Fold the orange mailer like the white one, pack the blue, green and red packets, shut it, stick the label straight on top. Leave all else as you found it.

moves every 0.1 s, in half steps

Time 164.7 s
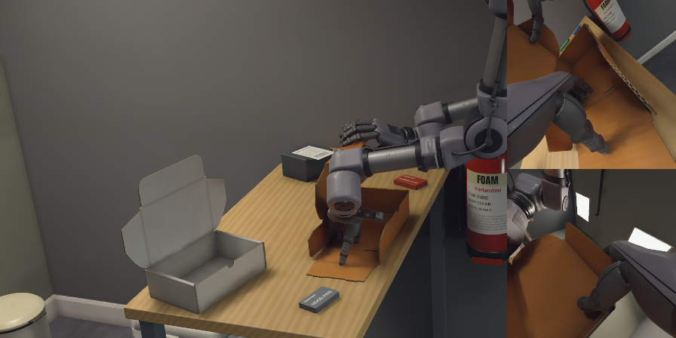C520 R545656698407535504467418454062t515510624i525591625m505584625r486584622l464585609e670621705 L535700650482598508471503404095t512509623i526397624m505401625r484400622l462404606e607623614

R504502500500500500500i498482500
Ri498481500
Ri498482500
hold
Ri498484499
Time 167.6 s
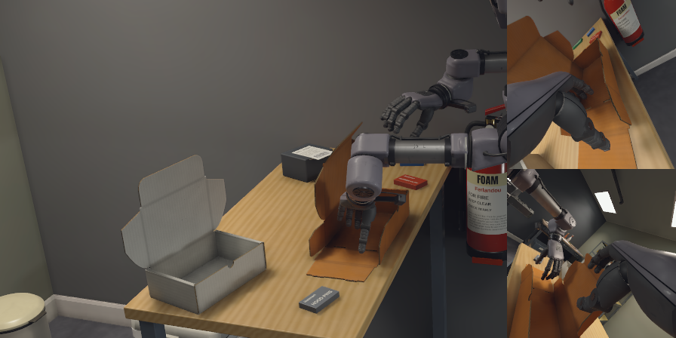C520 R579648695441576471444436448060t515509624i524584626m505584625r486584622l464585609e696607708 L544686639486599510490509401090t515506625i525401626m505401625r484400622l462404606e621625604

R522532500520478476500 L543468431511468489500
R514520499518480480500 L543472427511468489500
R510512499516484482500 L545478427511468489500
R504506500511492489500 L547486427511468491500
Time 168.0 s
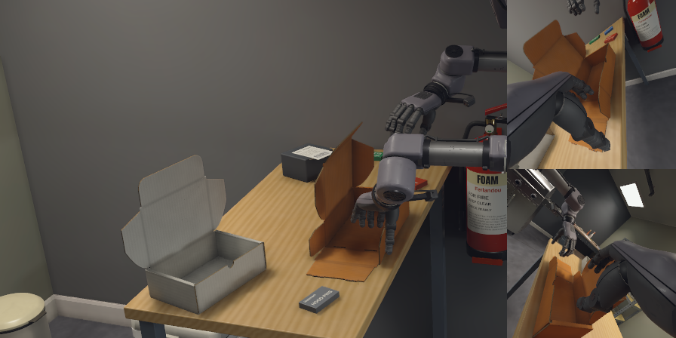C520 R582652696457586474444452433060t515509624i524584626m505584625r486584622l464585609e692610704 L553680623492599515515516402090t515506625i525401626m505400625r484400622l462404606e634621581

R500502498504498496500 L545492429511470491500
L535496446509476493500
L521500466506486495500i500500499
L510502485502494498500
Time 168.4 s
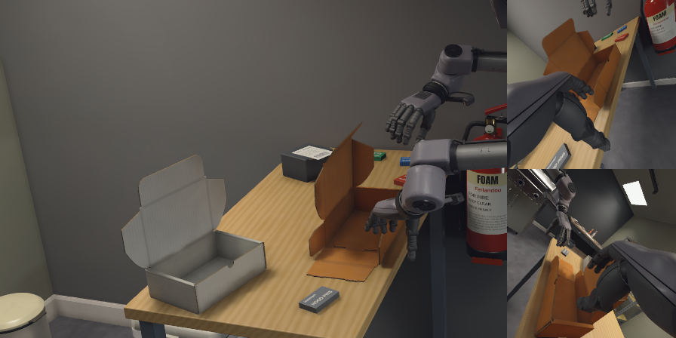C520 R582652695458587475443453432060t515509624i524584626m505584625r486584622l464585609e691611703 L560680613494598519530520407090t515506625i525402626m505400625r484400622l462404606e641611562

hold
hold
L500500500500500500500
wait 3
R498502498
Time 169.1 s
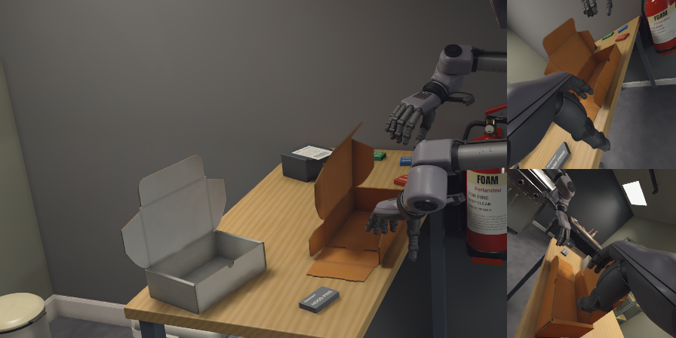C520 R582652695458587475443453432060t515509624i524584626m505584625r486584622l464585609e691611703 L560680613494598519531520407090t515506625i525401625m505400625r484400622l462404606e642610561

hold
hold
hold
B499501499
B495508489
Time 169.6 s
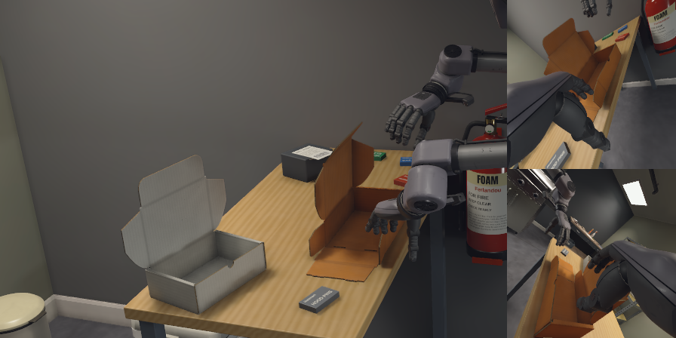C520 R582653695458587475443453432060t515509624i524584626m505584625r486584622l464585609e690611702 L560680613494598519531520407090t515506625i525401625m505400625r484400622l462404606e642610561

B488521473
B481534456
B477542446
B478542447
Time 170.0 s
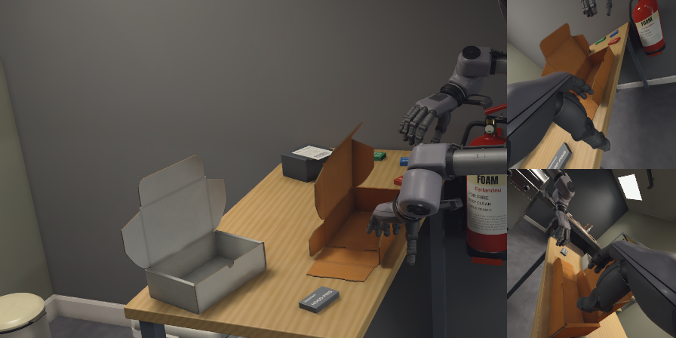C520 R591653687455587480436453440060t515509624i524584626m505584625r486584622l464585609e699611682 L560680608496598519520520404090t515506625i525401625m505400625r484400622l462404606e634610548

B482534456
R498498502 B488521472
hold
L501502506
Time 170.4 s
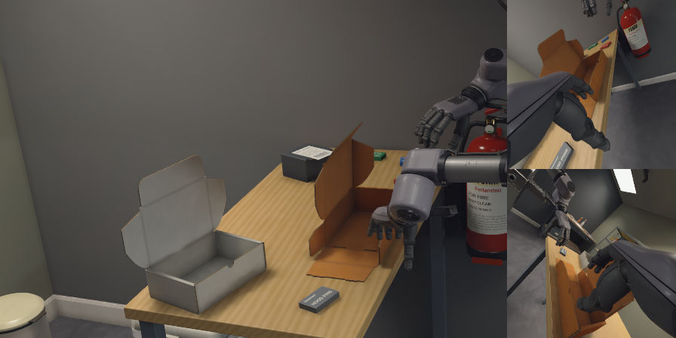C520 R597653680453587484431453446060t515509624i524584626m505584625r486584622l464585609e705611665 L559680604498598520511520403090t515506625i525401625m505400625r484400622l462404606e628610537

hold
hold
hold
hold
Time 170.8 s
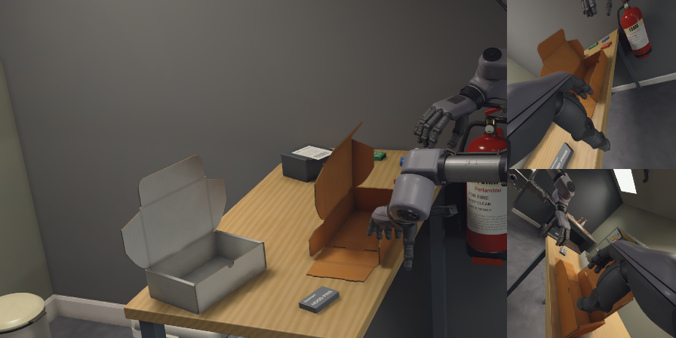C520 R597652681453587484431453445060t515509624i524584626m505584625r486584622l464585609e704611666 L558680605498598520511520403090t515506625i525401625m505400625r484400622l462404606e628610538

hold
Lt511493502i501494499m500498500
Lt542469497i502482493m500486499r499494499l499497499
Lt557441481i503470485m500467492r498483496l498491495
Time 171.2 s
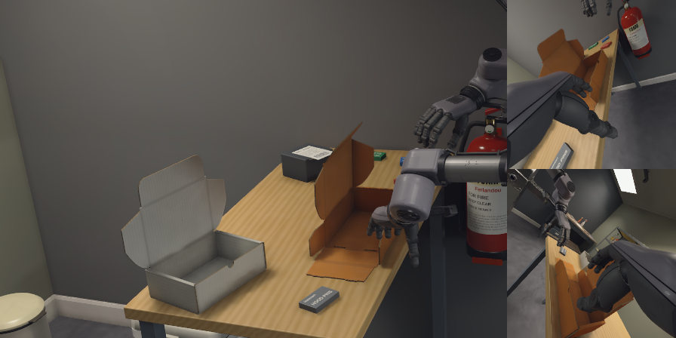C520 R597652681453587484431453445060t515509624i524584626m505584625r486584622l464585609e704611666 L558680605498598520511520403083t545488625i527388621m505390625r484396621l461402606e628610538

Lt542421462i504466476m500458484r497468486l496484489
Lt500421454i503477482m500469483r497468482l496480484
Lt481448468m500485489r498481487l496483485
Lt486480488i501495494m500491492r499490491l499494495
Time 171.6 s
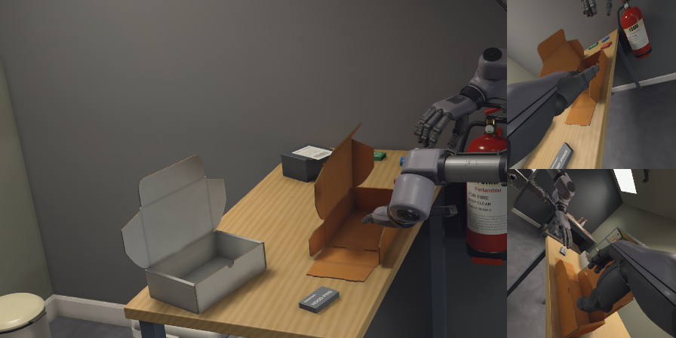C520 R597652681453587484431453445060t515509624i524584626m505584625r486584622l464585609e704611666 L558680605498598520511520403030t563400576i530359600m505352607r481362604l456380588e628610538

Lt494497500i500500499m500499499r499495495l500498498
Lt495505508i499508508m500534519r502515511l501503502
Lt488512514i497521518m500589511r506564519l508536516
Lt480517515i497526519m500602466r509598486l515574500
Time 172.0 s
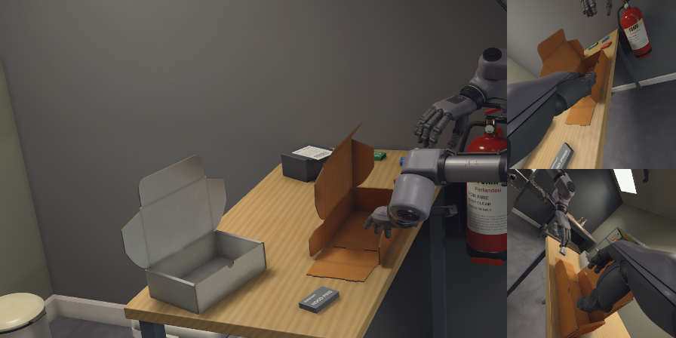C520 R597652681453587484431453445060t515509624i524584626m505584625r486584622l464585609e704611666 L558680605498598520511520403000t553408588i528373612m505418624r485405621l462405604e628610538

Lt478517510i498518511m500566439r506578444l515574466
Lt486511506i499510505r502535443l508541452
Lt493505501i499506502
Lt497502501m500500495r500499492
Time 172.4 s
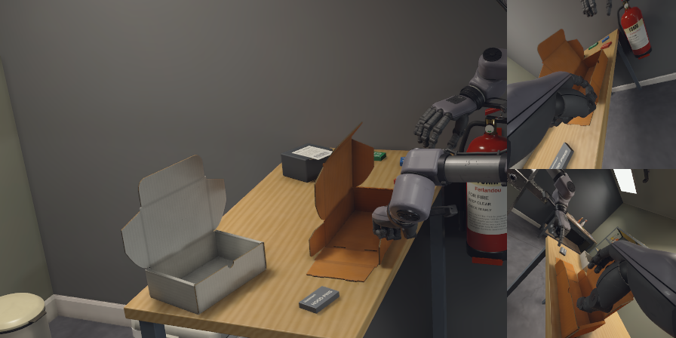C520 R597652681453587484431453445060t515509624i524584626m505584625r486584622l464585609e704611666 L558680605498598520511520403000t534421595i527389621m505460565r489463561l473464559e628610538

Li500502501m500500498r500499497l500500495
R492508505502496496500 L501510510498500502500l500499496
R481518512505492491500 L504524520499502506500t499500499
R466530522508488485500 L506544538497502512500
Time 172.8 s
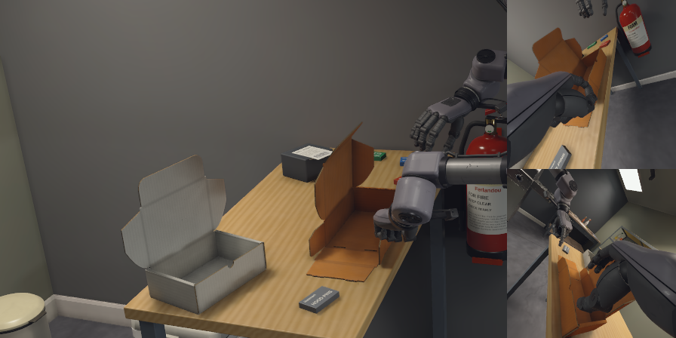C520 R594655683458589484431457441060t515509624i524584626m505584625r486584622l464585609e701613667 L559683608495598519510520402000t533422595i526390621m505460564r489462559l473464554e630612542

R454542525512482479500 L507560552496504517500t500500499
R445548532515480474500 L508558554495504515500
R445548532515478474500 L504540538495502511500
R445550528513478474500 L504522516497502506500
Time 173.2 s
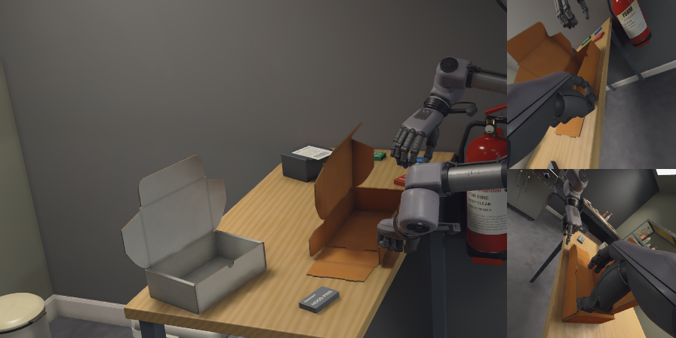C520 R584666689477597489435476428060t515509624i524584626m505584625r486584622l464585609e678622670 L560694617486598516506517402000t533422594i526390621m505460564r489462559l473463554e635619559

R445550530513478474500
R445550530515480474500
R447550528516480476500
R462564520510484483500
